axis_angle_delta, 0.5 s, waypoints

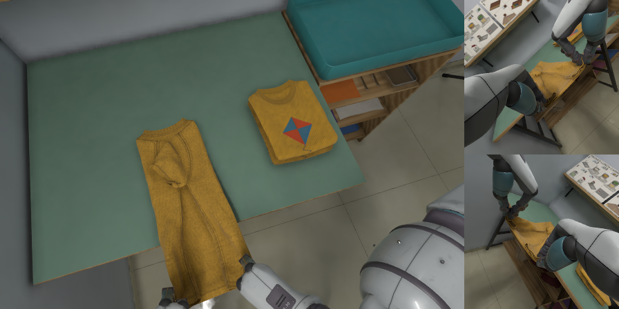R 388 124 85, 24 -1 -97, 91 35 22, 0, tips 19 48 154, 25 64 155, 6 62 154. L 411 287 87, 24 -2 -97, -86 46 -22, 0, tips 15 -51 153, 27 -65 155, 6 -63 155. Base. Camera 435 161 721, 32 -20 -93, -49 -87 2

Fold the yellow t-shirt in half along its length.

right position: 2.5 -0.3 -1.1; rotation: -0.83 -0.34 -0.45 0.3; thumb: 0.5 3.0 -1.2; index: 0.4 -2.1 -0.8; middle: 0.1 -0.7 -0.4
left position: 2.4 -0.3 -1.1; rotation: 0.84 0.36 0.41 0.1; thumb: 0.9 -2.7 -1.0; index: 0.2 2.1 -0.8; middle: 0.1 0.9 -0.5
base: 0.0 0.0 0.0
